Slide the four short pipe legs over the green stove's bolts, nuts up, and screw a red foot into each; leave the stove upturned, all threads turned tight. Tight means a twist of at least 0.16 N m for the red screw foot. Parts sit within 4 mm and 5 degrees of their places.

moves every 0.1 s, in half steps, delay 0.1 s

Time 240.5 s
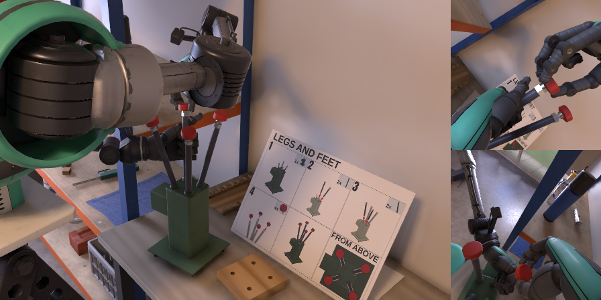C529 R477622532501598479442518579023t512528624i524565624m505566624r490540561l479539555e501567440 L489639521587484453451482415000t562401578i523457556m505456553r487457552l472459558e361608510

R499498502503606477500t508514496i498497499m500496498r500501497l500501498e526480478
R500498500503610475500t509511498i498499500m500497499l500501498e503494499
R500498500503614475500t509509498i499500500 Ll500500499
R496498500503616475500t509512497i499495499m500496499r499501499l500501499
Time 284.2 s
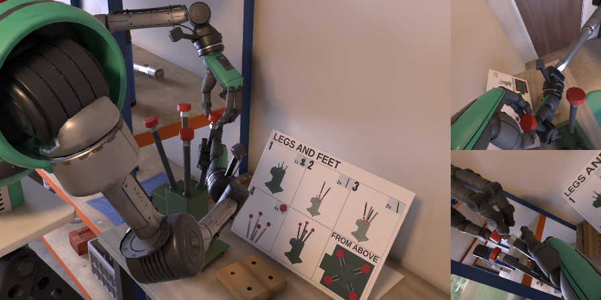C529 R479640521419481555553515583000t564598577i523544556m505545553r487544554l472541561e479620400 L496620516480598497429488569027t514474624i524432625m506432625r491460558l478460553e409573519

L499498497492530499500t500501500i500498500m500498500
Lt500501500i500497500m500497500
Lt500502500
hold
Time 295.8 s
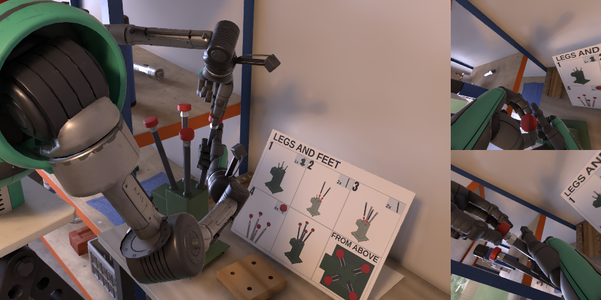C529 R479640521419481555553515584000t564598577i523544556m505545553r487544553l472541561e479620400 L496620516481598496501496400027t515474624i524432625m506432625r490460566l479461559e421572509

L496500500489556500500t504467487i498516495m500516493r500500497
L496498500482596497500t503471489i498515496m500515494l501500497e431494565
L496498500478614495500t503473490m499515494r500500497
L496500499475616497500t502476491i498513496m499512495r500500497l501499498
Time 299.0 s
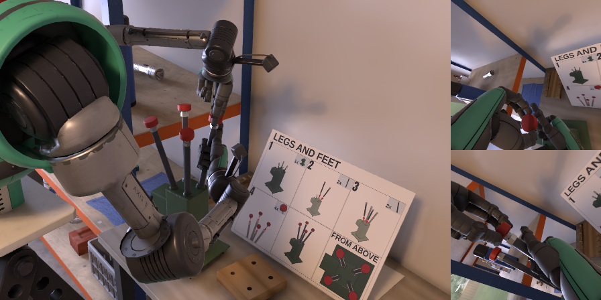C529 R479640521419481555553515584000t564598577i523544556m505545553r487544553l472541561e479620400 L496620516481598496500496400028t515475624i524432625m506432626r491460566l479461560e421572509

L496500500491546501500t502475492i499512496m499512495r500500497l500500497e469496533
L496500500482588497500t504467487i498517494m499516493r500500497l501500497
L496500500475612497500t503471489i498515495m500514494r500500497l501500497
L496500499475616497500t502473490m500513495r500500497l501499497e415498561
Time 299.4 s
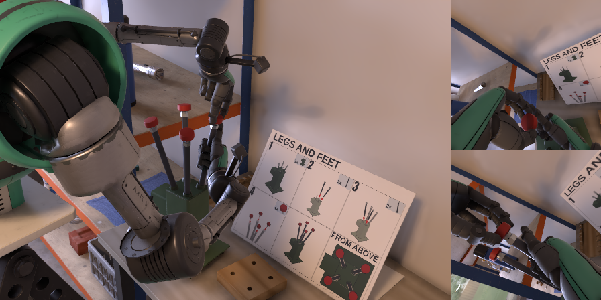C529 R479640521419481555553515584000t564598577i523544556m505545553r487544553l472541561e479620400 L496620516480598496453487412023t516472624i524433625m506434624r490460563l479461557e410572518

L498500499476616495500t501476492i498514496m500512496r500500497
L499500497474616494500t501481494i499511497m500509497r500500497l500500498
L496500499474618496500t501485496i499508498m500507498r500500497l500500498
L496500499474618496500t500490497i499506498m500506498l500500498
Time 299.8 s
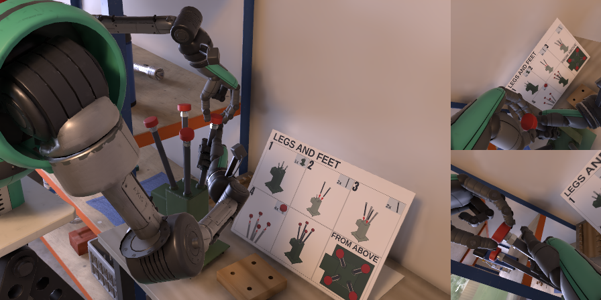C529 R479640521419481555553515584000t564598577i523544556m505545553r487544553l472541561e479620400 L496620516479598497405479475024t515472624i524433625m506433625r491460559l479460554e398573525

L498500499474616494500t500493498i499505499m500505498r500499498l500499498
L499500497474614494500t500495499i499504499m500503499
L499500497474610494500t500498500i500501500m500501500r500500501l500500501
L499500497476606495500t501500500i501500500m500500501
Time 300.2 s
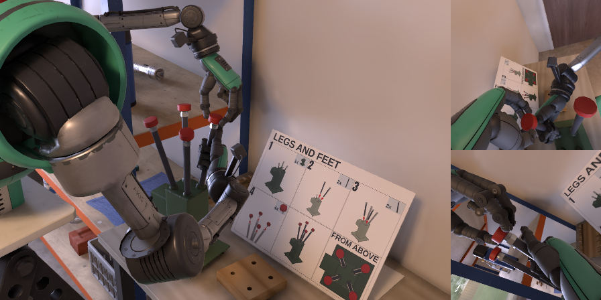C529 R479640521419481555553515583000t564598577i523544556m505545553r487544553l472541561e479620400 L496620516480598497416484553026t515473624i524432625m506433625r491459558l479460552e404574522

L497498497482576497500t501500500i500499500m500499500
L497498497492536499500t500501500i500498500m500498500
L498498499498508499500t500502500i500497500m500498500
L497500501t500503500i500497500m500497500
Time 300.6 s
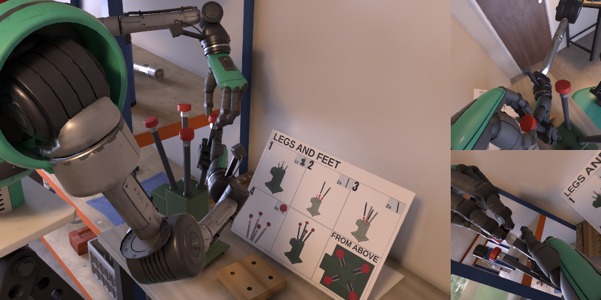C529 R479640521419481555553515584000t564598577i523544556m505545553r487544553l472541561e479620400 L496620516480598496439491578029t515475624i524430625m506431626r491460559l479460553e413572516

Li500499500
Lt500502500r500500502l500500502
Lr500500504l501502503
L500498500506472502500
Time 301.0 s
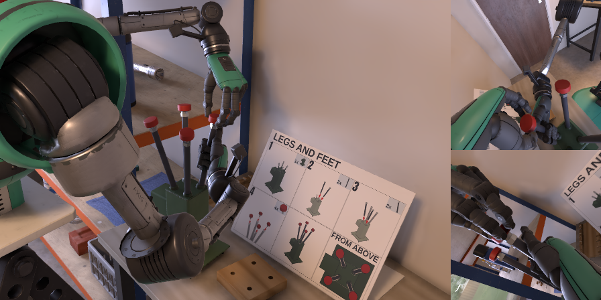C529 R479640521419481555553515584000t564598577i523544556m505545553r487544553l472541561e479620400 L496620516480598496439491578034t515477624i524429625m506428626r491460560l479460554e413573516

L499498502514432503500r499500504l500501503e438510542
L496500500520404504500r499500502
L496498499523394503500i500499500r500500502
L497498497523392503500r500500502l500500501
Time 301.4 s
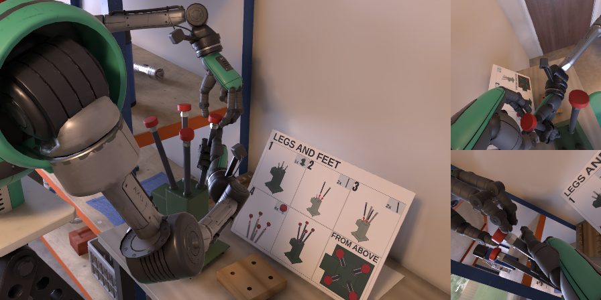C529 R479640521419481555553515583000t564598577i523544556m505545553r487544553l472541561e479620400 L495621516479598497407481532034t515478624i524429625m506428626r490460564l479462558e400574524

L501498498521392502500
L501500498520392504500l500499501
L501500498522392505500e530484490
L501498498524390505500
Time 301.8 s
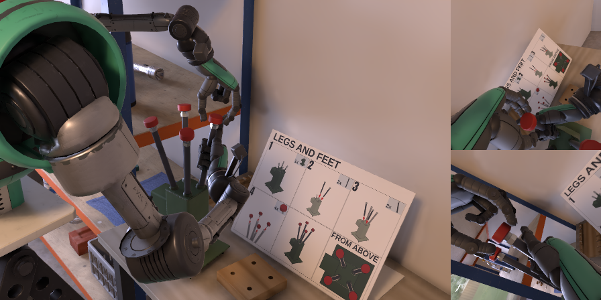C529 R479640521419481555553515584000t564598577i523544556m505545553r487544553l472541561e479620400 L496621516480598496412480458035t515478624i524428625m506428626r490460566l478461559e399572525

L500496500524390505500m500501500
L500498500522390505500t500496500i500505500m500506500
L500500500523392507500e582494440
L499500497517420507500t500496500i500505500
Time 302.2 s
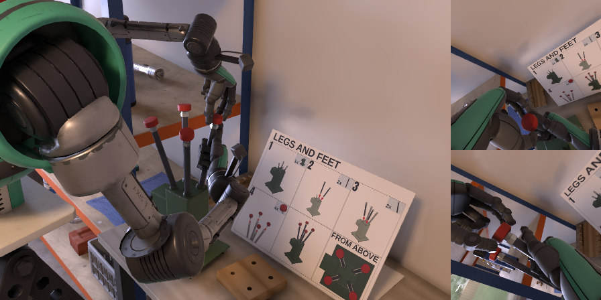C529 R479640521419481555553515584000t564598577i523544556m505545553r487544553l472541561e479620400 L496621516481598496466489407028t515475624i524431625m506433626r490460566l478461559e413571517

L499496497509466504500t500496499i499502500m500502499
L497498501496524500500t502483495i498507498m500509496r500500497l501500498
L496500500484576498500t503472490i498513496m500515494
L496498500477606497500t503474491m500514494r500500497l501500497
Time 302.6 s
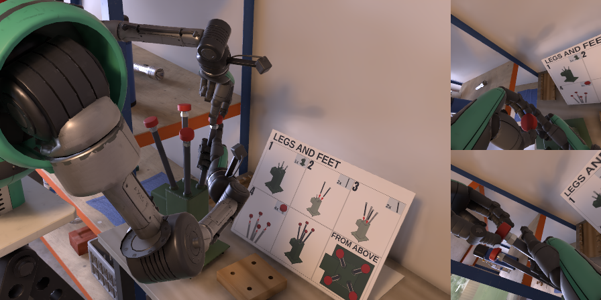C529 R479640521419481555553515584000t564598577i523544556m505545553r487544553l472541561e479620400 L496620516480598496460488409024t516472624i523433625m506434625r490460564l479461558e412571518

L496498499476616495500i499514496r500500497e421498552
L498498499474616494500t501477492i498513496r500500497l501500498
L499498497474616494500t500479494i498512497m500512496r500500497l500500498
L499498497474616494500t500483495i498509498m500510497r500500497l500500498
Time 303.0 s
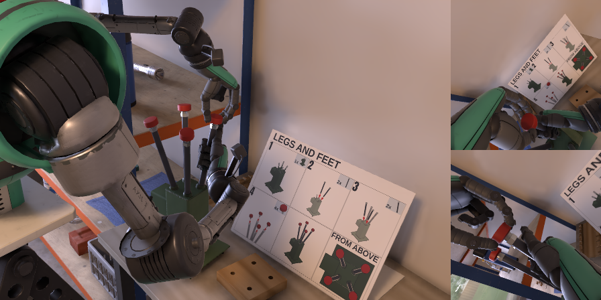C529 R479640521419481555553515583000t564598577i523544556m505545553r487544553l472541561e479620400 L496620516480598496411480458023t516472624i524433625m506434625r490460561l479461555e401571525

L498498499474614494500t500486496i499508498m500508497l500499498
L498500499474614494500t500492498i499505499m500506498r500499497l500499498
L499500497474614494500t499495499i500504499m500505498l500499498
L499498497476606495500t500497499i500502499m500503499r500500499l500500499
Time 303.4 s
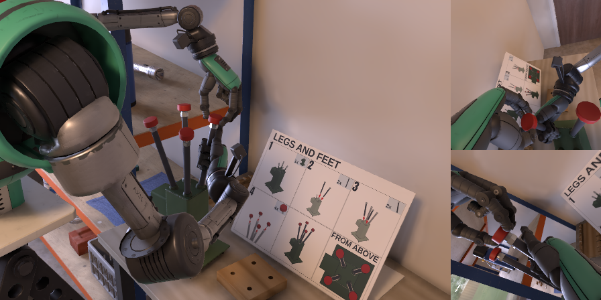C529 R479640521419481555553515583000t564598577i523544556m505545553r487544553l472541561e479620400 L496620516480598497413483546025t515472624i524432625m506433625r490459557l479460552e403574523

L499498497480588496500t500499500i500501500m500501500r500501502l500501501
L499498497484576496500t500500499i500499500m500499500
L496500499486564497500t499501500i500498500m500498500r500500501
L496498499492540499500t499501500i500497500m500498500
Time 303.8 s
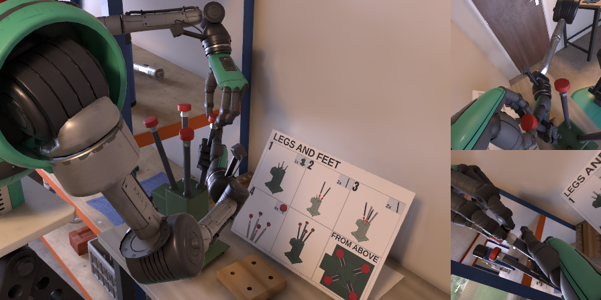C529 R479640521419481555553515583000t564598577i523544556m505545553r487544553l472541561e479620400 L496621516481598496450494586028t516474624i524431625m506431626r490460559l478461553e418570512

Lt499502500i500497500m500498500
Lt499503500m500497500
Lt500502500
Lt500502500r500500502l500500503
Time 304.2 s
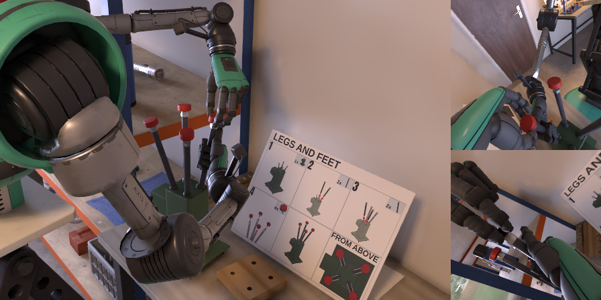C529 R479640521419481555553515584000t564598577i523544556m505545553r487544553l472541561e479620400 L496620516480598496456495590034t515477624i524428625m506428626r490460559l478461553e422568510

L500500500504484500500r500501503
L500500500508458501500r500499504e440522551
L497500501512440503500r500499503l501500502
L496500500514430503500r500499503
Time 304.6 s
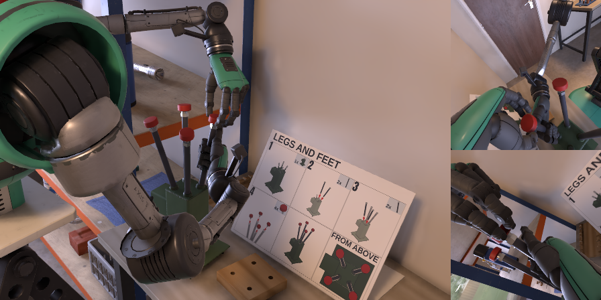C529 R479640521419481555553515584000t564598577i523544556m505545553r487544553l472541561e479620400 L496620516480598496436489576035t515478624i524428625m506428626r491460563l478461556e413571517

L496500499518414503500l500500502
L499498497521398502500r500500502l500500502
L499498497521388502500
L499498497523386503500l500500501e471502514
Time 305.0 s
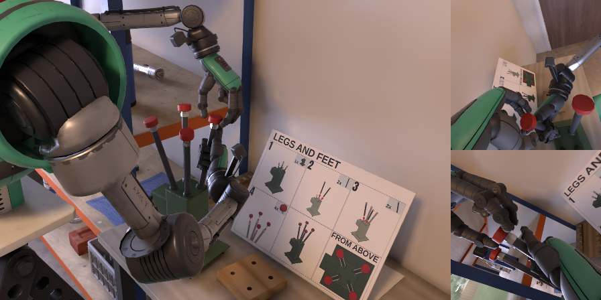C529 R479640521419481555553515584000t564598577i523544556m505545553r487544553l472541561e479620400 L496621516480598497404481519035t515478624i524428625m506428626r491460566l479461559e398573525

L499500497522386505500
L501500496524384505500
L501498498524382505500
L501498498526380506500t500499500i500502500m500503499e571486464
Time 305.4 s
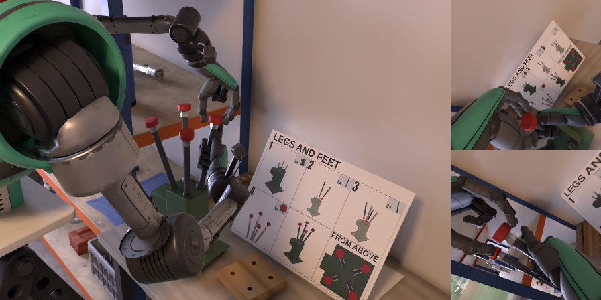C529 R479640521419481555553515584000t564598577i523544556m505545553r487544553l472541561e479620400 L496621516480598496415481451035t515478624i524428625m506428626r491460566l478461559e399573525

L500498500526380506500t500496500i500505500m500506499
L500498500526386506500e590488437
L498498499516426504500i500503500
L498496499505480504500t500497499i499503499
